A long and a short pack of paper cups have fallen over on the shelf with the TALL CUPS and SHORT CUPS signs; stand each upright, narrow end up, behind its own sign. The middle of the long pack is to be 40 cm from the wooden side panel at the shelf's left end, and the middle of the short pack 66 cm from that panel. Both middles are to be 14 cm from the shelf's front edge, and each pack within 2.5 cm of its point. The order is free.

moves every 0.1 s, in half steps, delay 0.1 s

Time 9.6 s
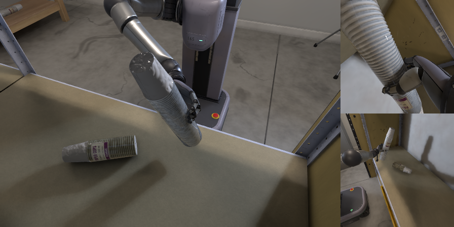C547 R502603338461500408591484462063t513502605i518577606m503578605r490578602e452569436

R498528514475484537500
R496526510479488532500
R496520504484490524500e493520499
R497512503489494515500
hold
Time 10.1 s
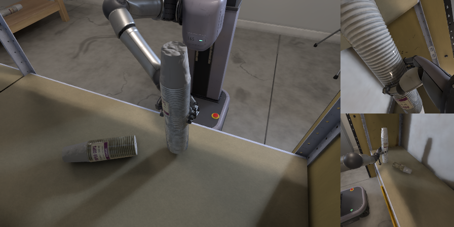C547 R502607341472480406596500472063t512502604i518577606m503578605r490579602e451572436

R501500501
hold
hold
R501500499
R503504497496500499500
R503508494493500499500
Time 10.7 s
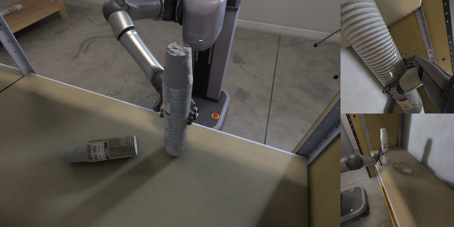C547 R502608340474477406596502473063t512502604i518577606m503578605r490579602e451573435

R504512496491500498500t500530497i499485500m501491500
R503512497
R503514500
R501512501
R501498501
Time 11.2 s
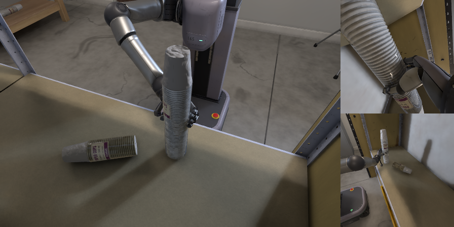C547 R502610340473473407596499473063t511502604i518577606m504578605r490579602e452576434

Rt503530497m500491499
hold
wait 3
Rt502526498i499487500m500492499r500495500
R503498503t500511500i500495500m500497500r500498500
Rt500499500i500501500m500501500r500501500
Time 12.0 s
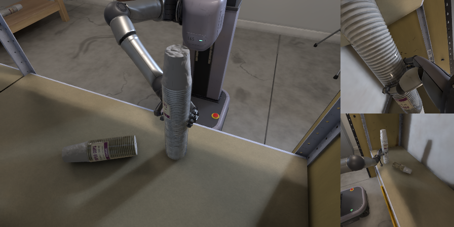C547 R502610340474473407596500473064t513502604i518577605m504578605r490579602e452576434

R502498504499500499500t500498500i500502500m500502500r500502500
R502498504t500497500i500503500m500503500r500503500
Rt500497500i500504500m500504500r500504500
R503498505t500490499i500506500m500509500r500510500
R505500510i500506500r500508500
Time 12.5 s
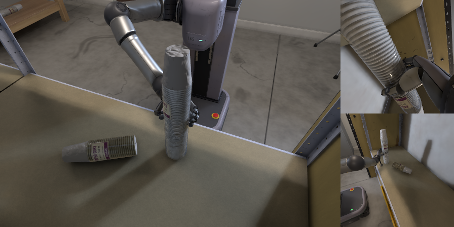C547 R502610340473473407596499473073t512497604i518582605m504582605r490583602e452576434

R507500528t500494499i500506499
R506500551
R492506581
R472512601501500499500e448494552
R458514586508504491500r499500500e444502557
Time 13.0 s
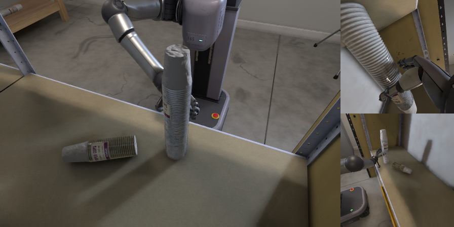C547 R502611350473473407596499473080t512489603i518589604m504589605r490590602e449575436

R452512559515508481500e455500551
R456508531520512472500e468498539
R463504515525512466500e476498532
R465502506526514462500
R466502502528514460500
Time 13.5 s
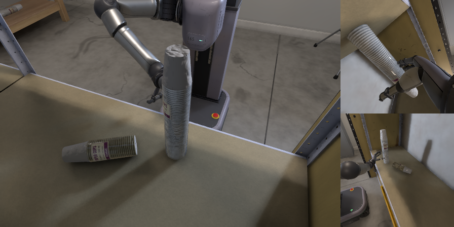C547 R493613360465490407593487466080t512489603i518589604m504589605r489590602e440574446

R465502501528514460500
R464502498529514462500
R461502495529514462500
R460502494529514462500
R457504491529516462500
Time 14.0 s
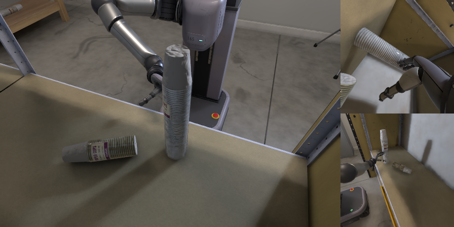C547 R484615359456523413581469451080t512489603i518589604m504589605r489590602e436572453

R455502487528516460500e489492525
R455502484528514460500e490492523
R452502484528514460500e491492522
R451502483529514462500e495486517
R449504479529514462500
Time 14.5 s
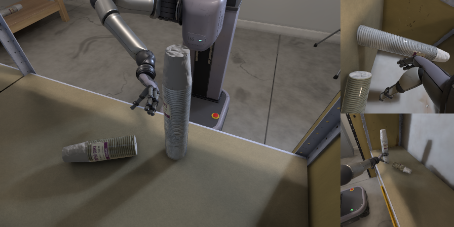C547 R474617357458551425565459436080t512489603i518589604m504589605r489590602e435570458

R449504476529514462500
R448504475529514462500
R448504475529516462500
R446504473530516460500
R445504472528514460500
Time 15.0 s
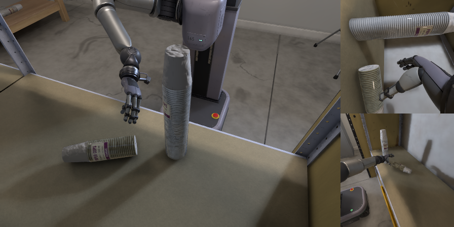C547 R463620352469576443545459421080t512489603i518589604m504589605r489590602e437565458

R443504471528514460500
R442506469528514460500
R441506466529516462500
R440504465528516460500
R440500465526516462500
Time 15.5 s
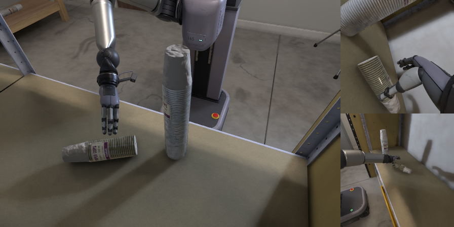C547 R451623346489592463526466409080t512489603i518589604m504589605r489590602e448555449

R447498469522514469500
R459496474519510476500
R476498484512506484500
hold
hold
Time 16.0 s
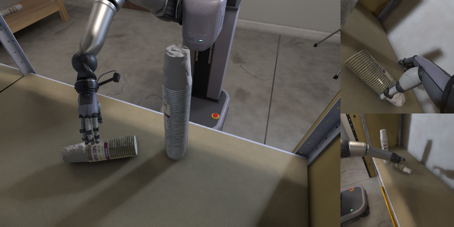C547 R443623342503597474514474404080t512489603i518589604m504589605r489590602e459555439

hold
hold
R505522494
R506548487
R507576480
R507588477
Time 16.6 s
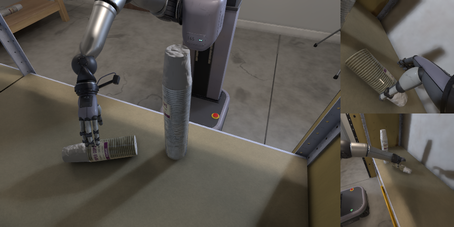C547 R443626341504597475514474404080t512489603i518589604m504589605r489590602e459557437

R506580478
R505562483
R504536490
hold
R503504500
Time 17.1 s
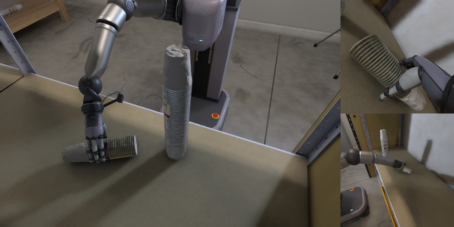C547 R444641337504597475514474404080t512489603i518589604m504589605r489590602e457570432

hold
hold
R501498501t500505501i500495501m500495500r500495500
hold
Rt500506501i500494501m500495500r500495500
Rt500507500i500494500m499495500r500495500
